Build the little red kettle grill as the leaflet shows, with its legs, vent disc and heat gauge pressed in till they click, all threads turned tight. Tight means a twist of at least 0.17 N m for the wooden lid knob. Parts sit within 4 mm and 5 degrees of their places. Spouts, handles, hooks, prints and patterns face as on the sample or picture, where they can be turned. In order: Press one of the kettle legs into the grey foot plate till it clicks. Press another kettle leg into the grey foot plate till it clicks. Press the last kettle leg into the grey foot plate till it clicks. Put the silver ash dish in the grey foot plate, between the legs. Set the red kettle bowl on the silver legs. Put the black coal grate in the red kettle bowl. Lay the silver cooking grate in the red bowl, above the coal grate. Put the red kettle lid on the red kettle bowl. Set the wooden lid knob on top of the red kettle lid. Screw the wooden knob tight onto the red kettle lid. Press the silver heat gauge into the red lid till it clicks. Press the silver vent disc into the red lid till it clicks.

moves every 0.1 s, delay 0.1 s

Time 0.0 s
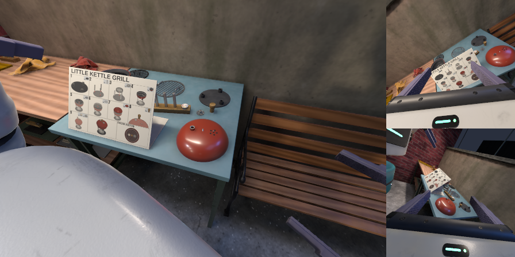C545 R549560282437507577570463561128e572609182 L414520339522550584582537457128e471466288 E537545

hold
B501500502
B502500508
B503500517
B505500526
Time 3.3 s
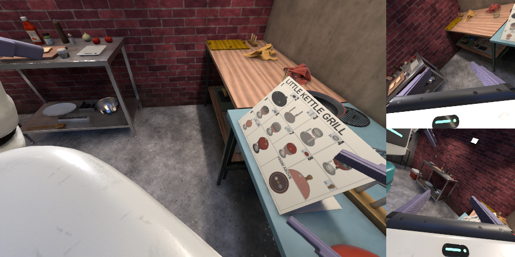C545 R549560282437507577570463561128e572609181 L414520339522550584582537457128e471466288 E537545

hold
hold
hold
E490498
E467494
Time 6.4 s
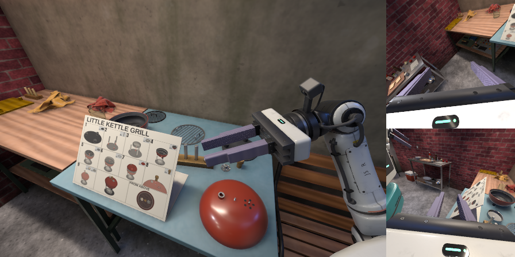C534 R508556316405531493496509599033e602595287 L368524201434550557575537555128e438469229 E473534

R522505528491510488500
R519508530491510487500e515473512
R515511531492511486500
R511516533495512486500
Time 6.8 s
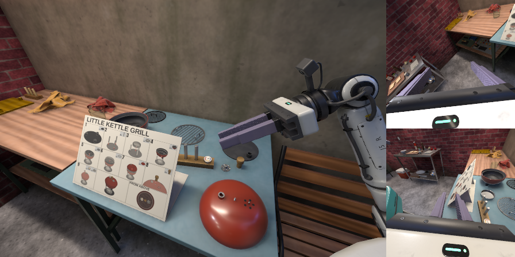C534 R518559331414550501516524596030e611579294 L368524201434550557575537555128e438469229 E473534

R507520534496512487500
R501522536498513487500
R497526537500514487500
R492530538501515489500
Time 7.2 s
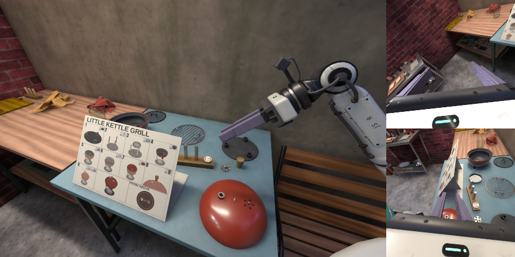C534 R520568346427567513539524589030e616565298 L368524201434550557575537555128e438469229 E473534

R487533538503516490500e489492518
R482535537505516491500e475512523
R478536536506515492500
R475536534506515493500
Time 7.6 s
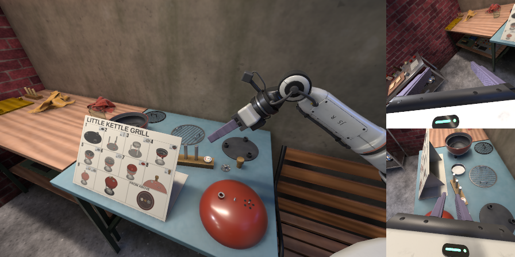C534 R515583363444577532561513578030e607567307 L368524201434550557575537555128e438469229 E473534

R474533530507514495500
R478527523506511497500
R483519516505508498500
R490510508503504499500
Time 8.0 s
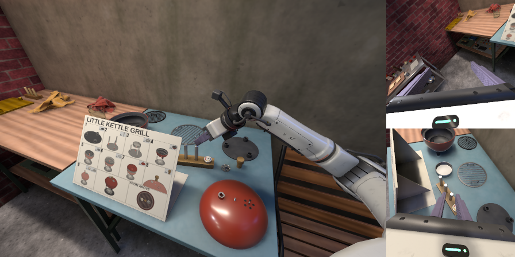C534 R506597375457577547576502565030e595575313 L368524201434550557575537555128e439469229 E473534

hold
R499500500
R499500500500500500500
hold
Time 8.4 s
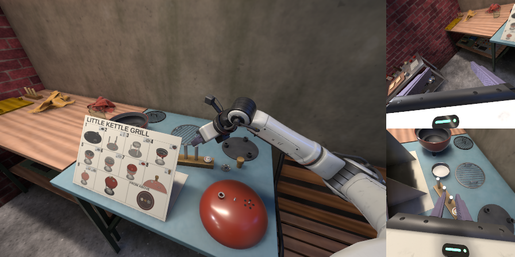C534 R504598377459577550577500564030e594576313 L368524201434550557575537555128e438469230 E473534

hold
hold
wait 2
R500510503
R500520506
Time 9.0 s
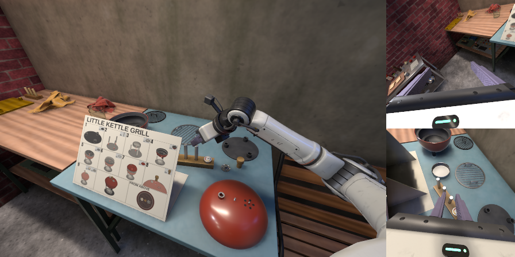C534 R504598377459577550577500564030e594577313 L368524201434550557575537555128e438469230 E473534

R499523507
R497523505
R497519503
R498515502
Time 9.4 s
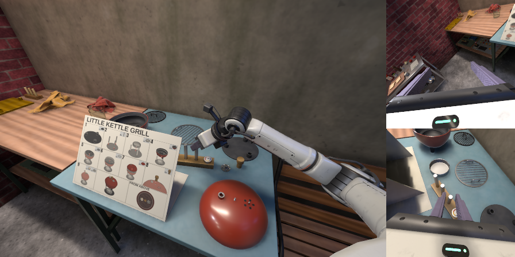C534 R503609379459577549577500564030e593580311 L368524201434550557575537555128e438469229 E473534

R499508502
hold
hold
R500500500500500500470
R500500500
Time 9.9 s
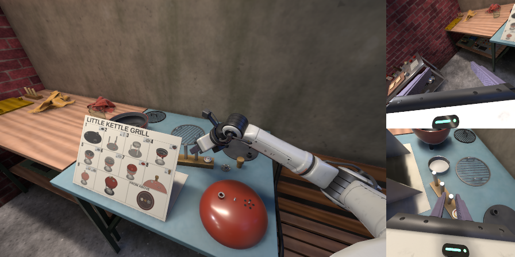C534 R503612380459577550577500564030e593581310 L368524201434550557575537555128e438469230 E473534

hold
hold
hold
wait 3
R500488500
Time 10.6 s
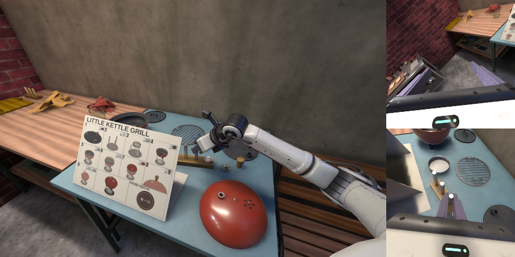C534 R503612380459577549577500564013e593581310 L368524201434550557575537555128e438469229 E473534

R501475500
R506470502500501500500
R514473504500503500500
R531482510500507500500
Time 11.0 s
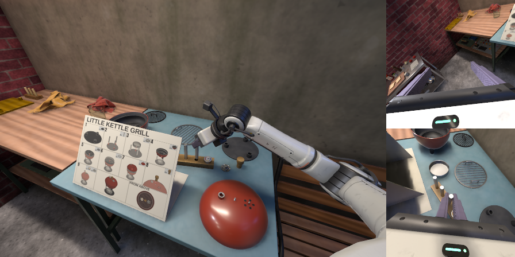C534 R505602380460577550578500563013e594576313 L368524201434550557575537555128e439469230 E473534

R547491515500511500500
R554499516500512500500
R554502517500512500500
R554503517500512499500
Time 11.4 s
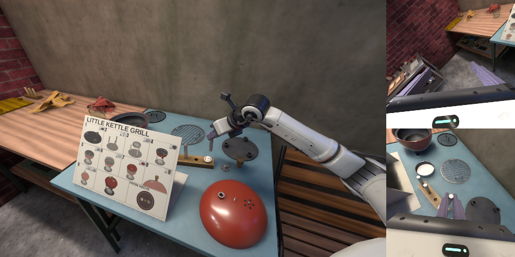C534 R525598387468576556587500550013e606570307 L368524201434550557575537555128e438469229 E473534

R554504517500512499500
R553504516500512500500
R553505516500513500500
R552504515500512499500
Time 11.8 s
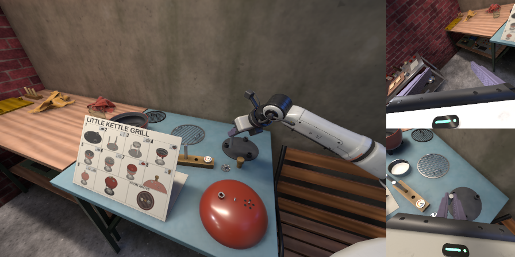C534 R549600394479577561594500533013e616561300 L368524201434550557575537555128e438469229 E473534

R549504514500511499500
R539503511500509500500
R527502508500506500500
R514501504
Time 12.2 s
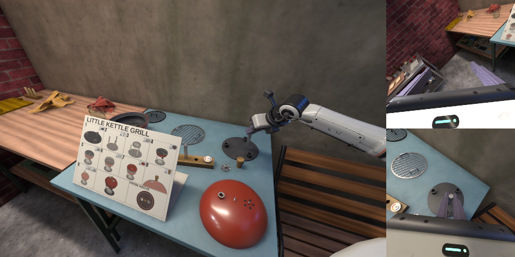C534 R568602400488577563598500518013e621554296 L368524201434550557575537555128e438469229 E473534

hold
R501500500500501500500
hold
hold
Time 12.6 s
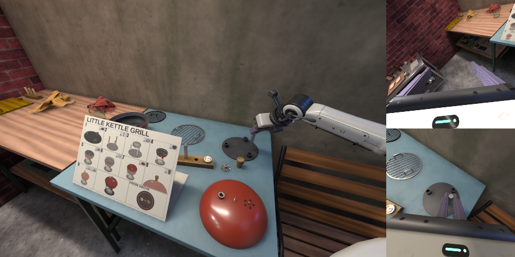C534 R570602400489577563599500516013e621554296 L368524201434550557575537555128e438469229 E473534

hold
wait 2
R500501513
R500503527
R499504533
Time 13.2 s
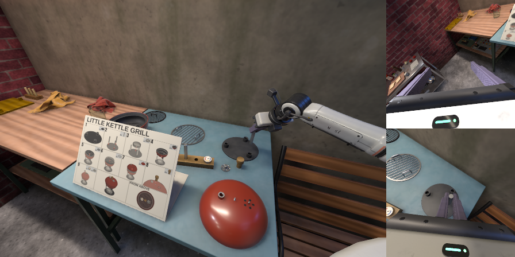C534 R570602406489577563599501516013e616561300 L368524201434550557575537555128e438469230 E473534

R500503533
R500503528
R500505522
R501508513
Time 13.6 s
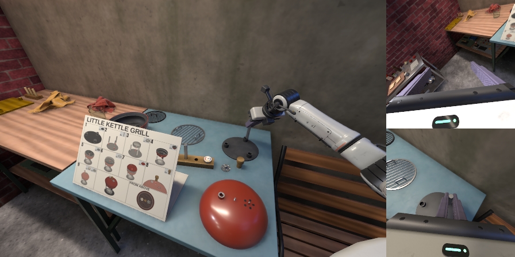C534 R570605418489577563599501517013e606568308 L368524201434550557575537555128e438469229 E473534

R501510505
R501511500501500500500
R500511499
R499512500
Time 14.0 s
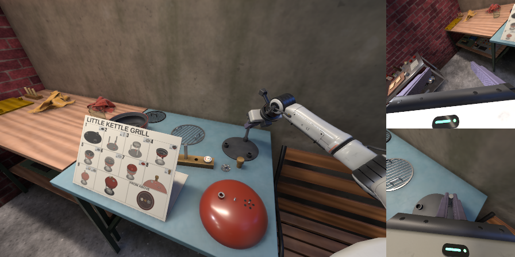C534 R570609420489576564599500516013e605569308 L368524201434550557575537555128e438469229 E473534

R500511500
R500506500
R500504499
hold
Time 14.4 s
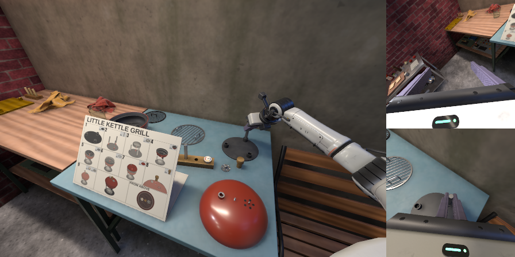C534 R571611420489576564599500516013e605570308 L368524201434550557575537555128e438469230 E473534

hold
R500508500
R500513500
R500516500
R500521499
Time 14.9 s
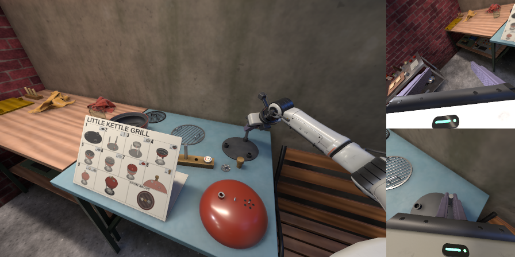C534 R571612420489576564599500517013e605570308 L368524201434550557575537555128e439469230 E473534

R500525499
R500529499
R500530499
hold
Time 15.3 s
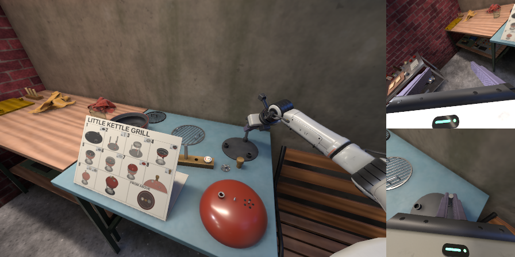C533 R571612421489575566599500516013e606571308 L368524201434550557575536555128e439469231 E473534

hold
R500529499
R500527499
R500519499
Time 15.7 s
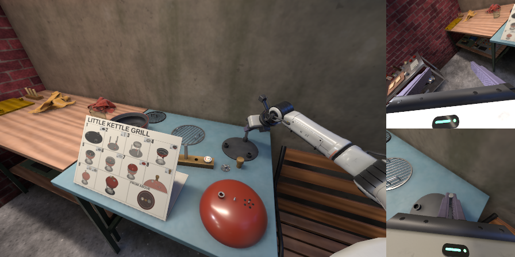C533 R571612421489574567599500516008e606571308 L368524201434550557575536555128e439469231 E473534

R500510498
R500502498
R500495498
R499494498
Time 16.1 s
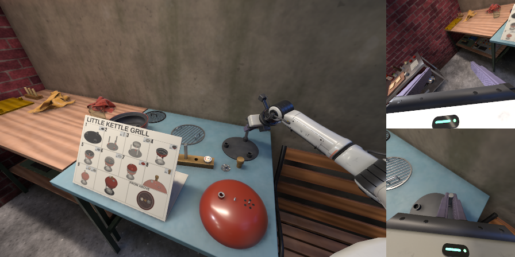C534 R570612420489575566599500516012e606570306 L368523201434550557575537555128e438469229 E473534

hold
R500494499
hold
R500495499
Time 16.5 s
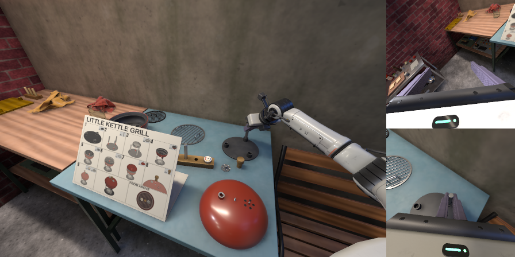C534 R570612419490576564599499517013e605570307 L368523201434550557575537555128e438469229 E473534

R500497499
R500500499499500501513
hold
hold
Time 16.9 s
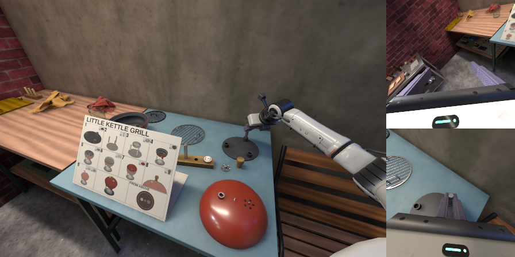C534 R570612420489575565599500517013e606570307 L368523201434550557575537555128e438469229 E473534

hold
hold
hold
hold
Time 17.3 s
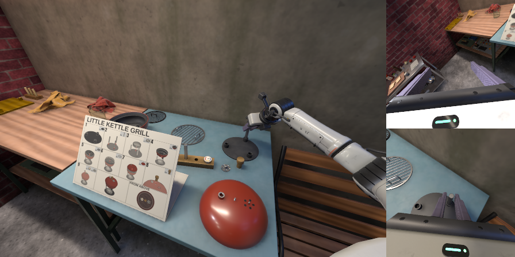C534 R570612420489576564599500517026e606570307 L368524201434550557575537555128e438469230 E473534

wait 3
R500501500
R500501500
R500501500
hold
R500501500
hold
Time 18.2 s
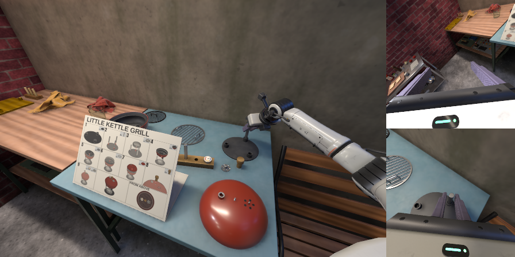C534 R570612420489576564599500517026e605570307 L368524201434550557575537555128e438469229 E473534

hold
R501490490
R501481480501500501504
R494481477505499505500
R483486477508497509500e526488475
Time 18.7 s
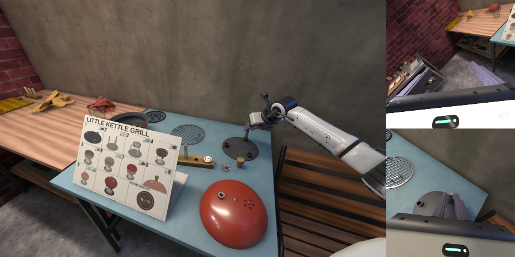C534 R570607414488575565599501517026e613566302 L368524201434550557575537555128e438469230 E473534

R474489478510496511500e524486475
R469490478512495511500e521486476
R464491476513493511500e514498478
R460492474512492510500
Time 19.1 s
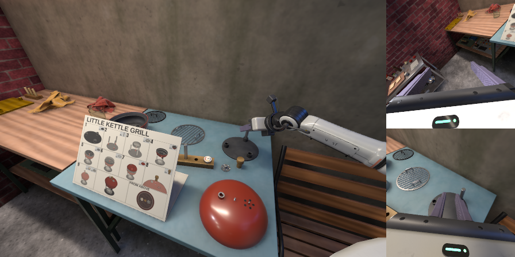C534 R558602404472560575596513525030e622562291 L368524201434550557575537555128e438469230 E473534

R457492473511492508500
R455492474510491505500
R452494476508489501500e492519497
R450495478505488498500e492508508
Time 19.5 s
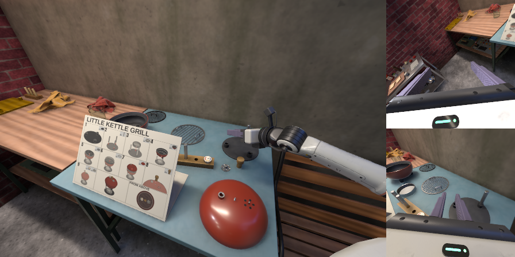C534 R539598392457543579590518540030e620573286 L368523201434550557575537555128e438469230 E473534

R450497481501488495500
R451499483498487491500
R455501486496487489500
R461502489494488489500
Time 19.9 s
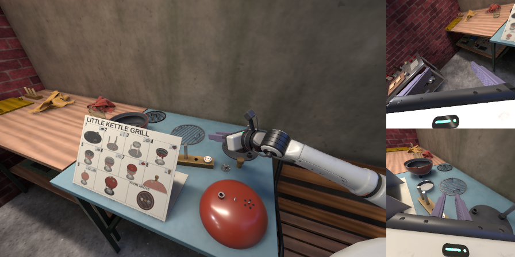C534 R517597384447548570582508556030e612575296 L368524201434550557575537555128e438469230 E473534

R465503492492489488500
R468503493491489488500
R471502494491489488500
R474502495491490489500
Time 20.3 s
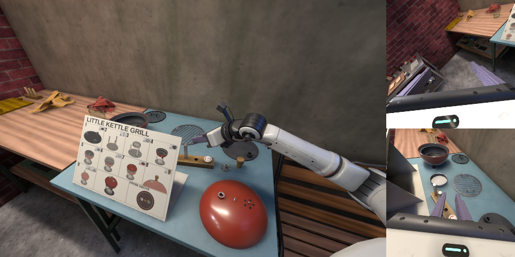C534 R501598381447565555573502569030e598576310 L368524201434550557575537555128e438469230 E473534

R478502496493492491500
R484501497495494493500
R492500499497497496500
hold
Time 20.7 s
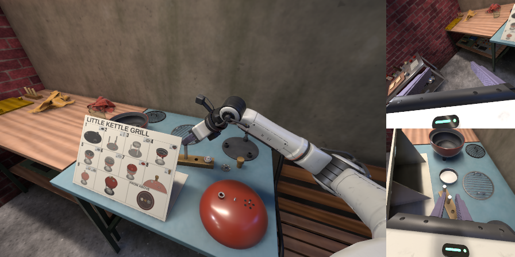C534 R493599379451576542565500576030e587575317 L368524201434550557575537555128e439469229 E473534

hold
hold
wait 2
R500499500
hold
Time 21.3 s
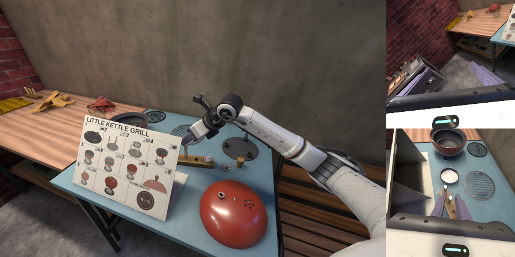C534 R493599379451577542565500576030e587575317 L368524201434550557575537555128e438469230 E473534

hold
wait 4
R499509502
R498519504
R497523504
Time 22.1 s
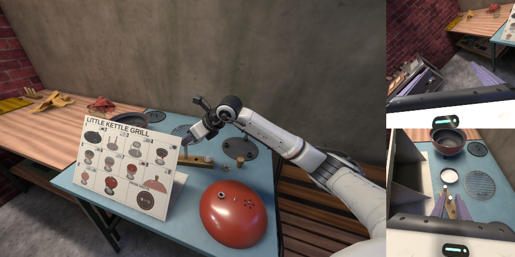C534 R493601380451577542565500576030e587576317 L368524201434550557575537555128e438469230 E473534

R497522504
R497518503
R498514502
R499508501
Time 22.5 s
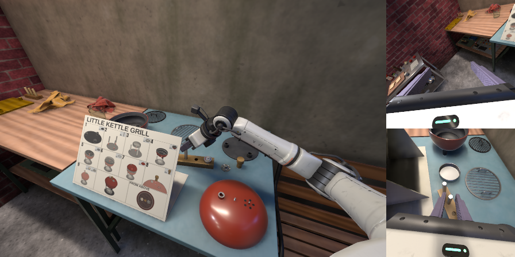C534 R491611381451577542565500576030e586579315 L368524201434550557575537555128e438469229 E473534

hold
hold
R500500500500500500470
hold
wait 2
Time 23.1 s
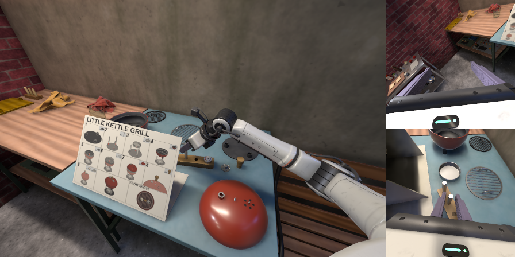C534 R491611382451577542565500576027e586580315 L368524201434550557575537555128e438469230 E473534

hold
hold
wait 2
R500489500
R501478500
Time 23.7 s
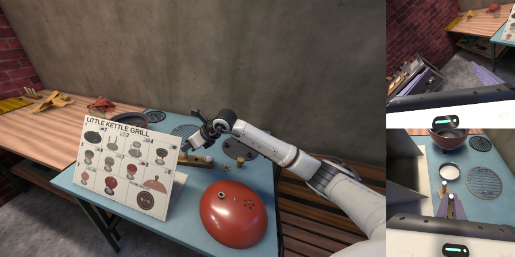C534 R491611381451577542565500576013e586579316 L368524201434550557575537555128e438469229 E473534

R507475501500502500500
R516479501500504500500
R530483503500507500500
R542487505500509500500
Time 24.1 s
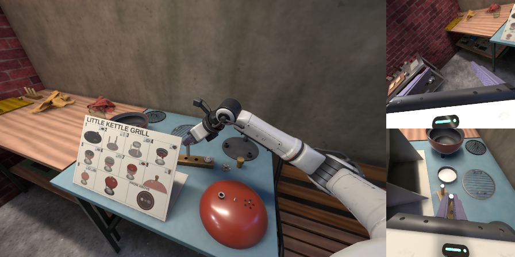C534 R496601382453577544568500573013e590575316 L368524201434550557575537555128e439469229 E473534

R549492506500510500500
R551496506500511500500
R551499505500512500500
R551501505500512500500
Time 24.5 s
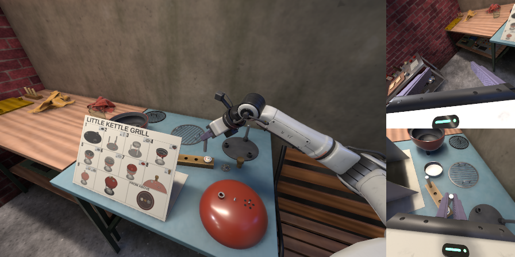C534 R518598385461576551579500561013e606568308 L368524201434550557575537555128e438469229 E473534

R552502505499512500500
R552502506499512500500
R552502506500512499500
R552502505500512499500
